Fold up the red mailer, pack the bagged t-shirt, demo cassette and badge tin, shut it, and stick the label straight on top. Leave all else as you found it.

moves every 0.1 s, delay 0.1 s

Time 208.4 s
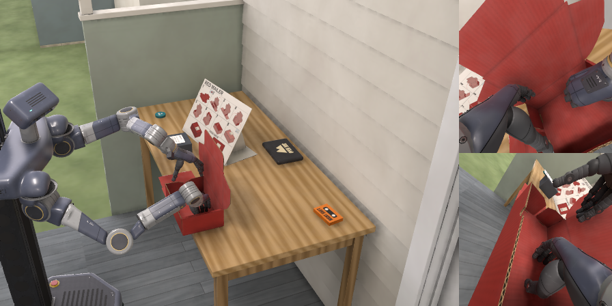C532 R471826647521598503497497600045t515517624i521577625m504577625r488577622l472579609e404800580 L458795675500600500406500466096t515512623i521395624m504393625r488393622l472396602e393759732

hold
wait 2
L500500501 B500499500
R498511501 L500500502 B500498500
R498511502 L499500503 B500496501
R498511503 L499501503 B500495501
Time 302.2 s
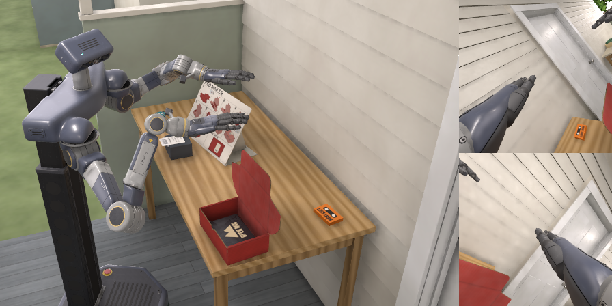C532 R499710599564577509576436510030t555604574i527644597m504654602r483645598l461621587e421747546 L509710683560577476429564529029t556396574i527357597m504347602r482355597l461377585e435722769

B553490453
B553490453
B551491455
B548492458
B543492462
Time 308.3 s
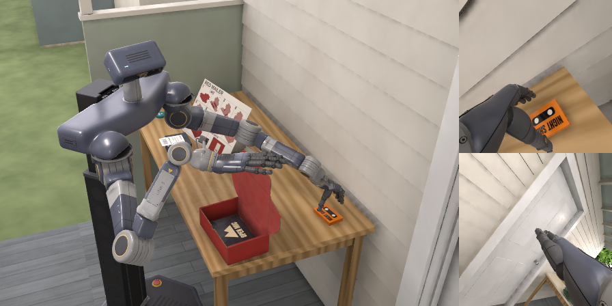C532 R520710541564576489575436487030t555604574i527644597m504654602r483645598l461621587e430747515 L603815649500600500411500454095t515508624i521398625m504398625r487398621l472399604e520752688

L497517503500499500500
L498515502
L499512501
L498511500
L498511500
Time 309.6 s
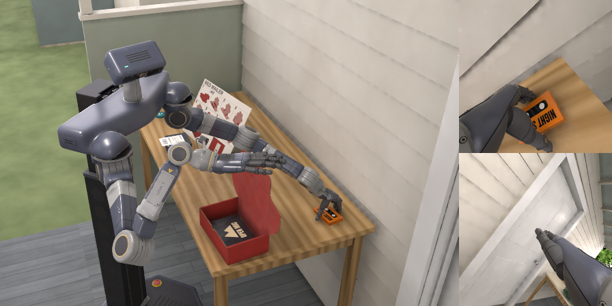C532 R520710541564576489575436487030t555604574i527644597m504654602r483645598l461621587e430747515 L603827650500600500412500453095t515508624i521398625m504398625r487398621l472399604e518757685

hold
hold
Lt500491500i500509500m500509500r500510500l500507503
Lt500488500i500512500m500512500r500513500l500510504
Lt500489500i500511500m500512500r500513500l500511504
Lt500490500i500510500m500512500r500513500l500506501
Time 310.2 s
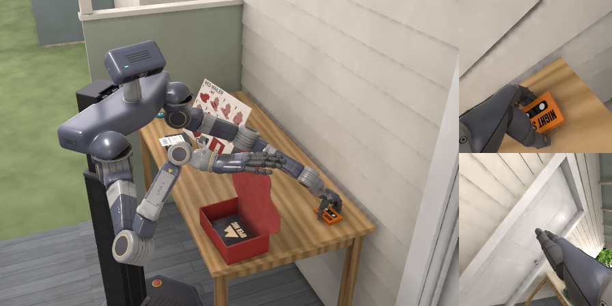C532 R520710541564576489575436487030t555604574i527644597m504654602r483645598l461621587e430747515 L603826650500600500412500453075t515498625i521409626m504408625r487408621l473410609e518757685

Lt500496500i500501500m500503500r500505500l500501500
Lt500486500i500505500m500502500l499499499
Lt501467496i500513499m500505499r500503500l499497498
Lt502452488i499524497m500512498r501506500l499497498
Li499525497r501507500l499496498
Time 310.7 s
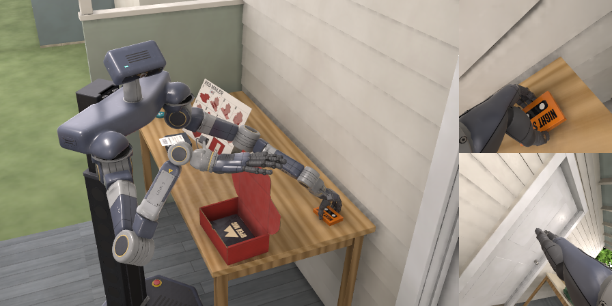C532 R520710541564576489575436487030t555604574i527644597m504654602r483645598l461621587e430747515 L603826650500600500412500453065t516493625i521413626m504413625r487413621l473418611e518757685

Lt502453487i500528496m501516498r501508500l499500498
Lm501516497
hold
Lt501453487l500499499
hold
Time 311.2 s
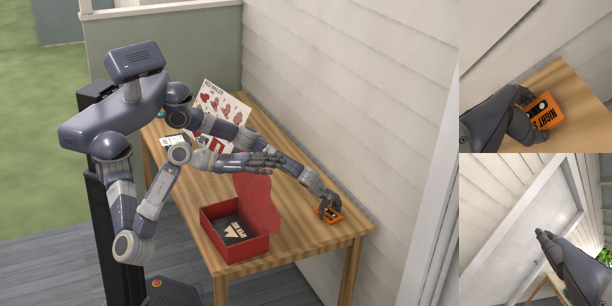C532 R520710541564576489575436487030t555604574i527644597m504654602r483645598l461621587e430747515 L603826650500600500412500453063t517491625i521413626m504413625r487413621l472418609e518757685

hold
Lt500455487i499527496
L499494500e502495500
L499484500t500456488i499526497m501515498e503492504
L499472501e504489508
L498462501t500457489i500525497m501514498r501507500
L498466500i500524497
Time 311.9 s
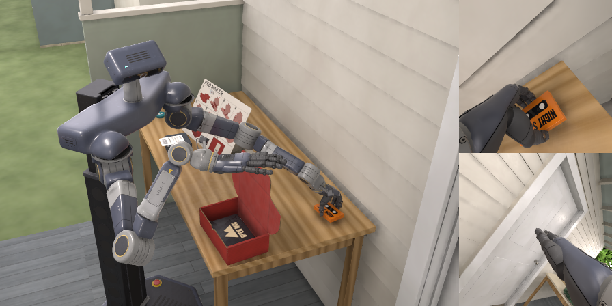C532 R520710541564576489575436487030t555604574i527644597m504654602r483645598l461621587e430747515 L603822650500600500412500453064t516492625i521413625m504413625r487413622l473417609e519754688

L499483500t500458490m500514498
Lr500507500
L499500500
hold
B497499503
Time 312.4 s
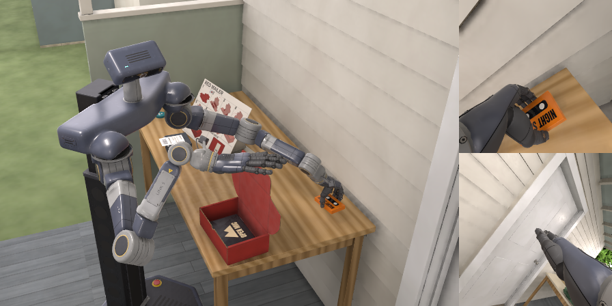C532 R520710541564576489575436487030t555604574i527644597m504654602r483645598l461621587e430747515 L603811650500600500412500453064t516492625i521413625m504413625r487413622l473417609e520751690

B487497510
B473494520
B461490530
B451487537
B445485542
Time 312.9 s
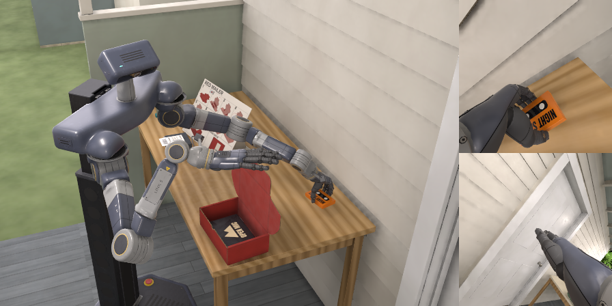C532 R518711547564577492576436490030t555604574i527644597m504654602r483645598l461621587e427747518 L595812660499600500414500449064t516492625i521413625m504413625r487413622l473417609e506751699

B443485544
B445485543
B450486538
B458489532
B470492524
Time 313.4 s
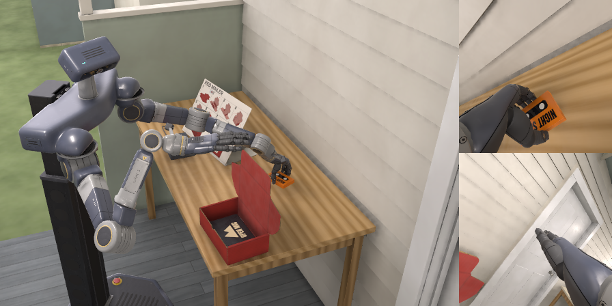C532 R496710572564576503576435504030t555604574i527644597m504654602r483645598l461621587e415747526 L554811696500600500424500435064t515492625i521413625m504413625r487413622l473417609e464751716

B483496513
hold
hold
hold
hold
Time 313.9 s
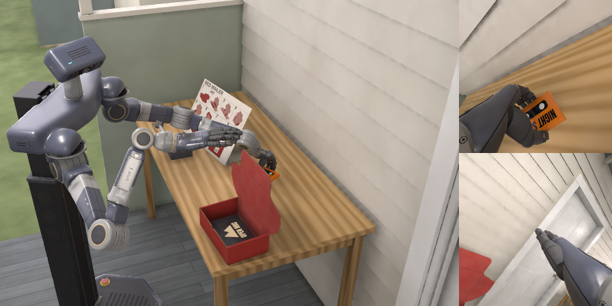C532 R491710577564577506576436507030t555604574i527644597m504654602r483645598l461621587e411747528 L543812703500600500427500431064t515492625i521413625m504413625r487413622l473417609e452751720

hold
hold
hold
hold
hold
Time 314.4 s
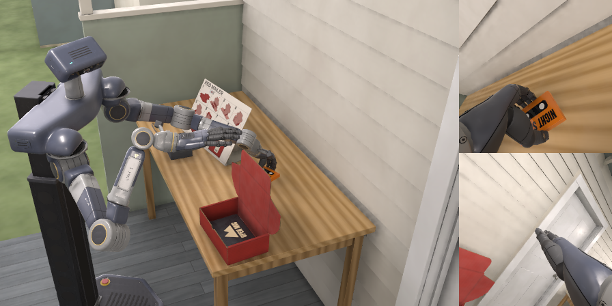C532 R490710577564576506576435507030t555604574i527644597m504654602r483645598l461621587e411747528 L542811703500600500427500431064t515492625i521413625m504413625r487413622l473417609e452751720

hold
L482485511500502500500
L465473521500503500500
L456472521500504500500e469501543
L452476512500505500500e468501537
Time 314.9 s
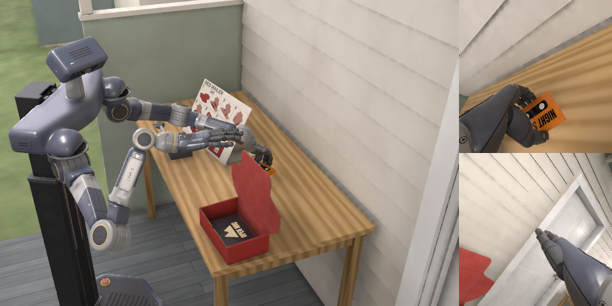C532 R491710577564576506576436507030t555604574i527644597m504654602r483645598l461621587e411747528 L536806708500600500426500433064t515492625i521413625m504413625r487413622l473417609e446752730

L449481501500505501500e469503530
L448486491500504501500e472506522
L449491482500504501500e478507514
L452495474500505501500e484508507
L457498466500505501500e494509499
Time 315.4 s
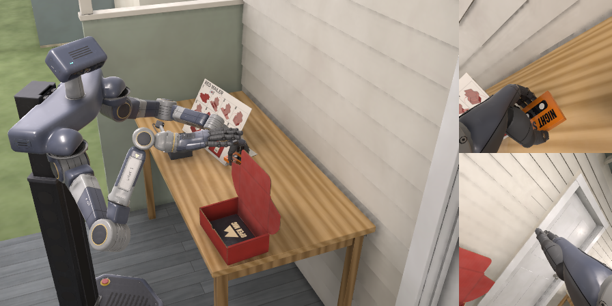C532 R491710577564576506576436507030t555604574i527644597m504654602r483645598l461621587e411747528 L509797707501600501420501440064t515492625i521413625m504413625r487413622l473417609e430754745

L462500460500504501500e504509492
L468502455500504501500e513508486
L473503451500504501500e519509479
L479503449500503501500e525508472
L484503447499503500500e528507466
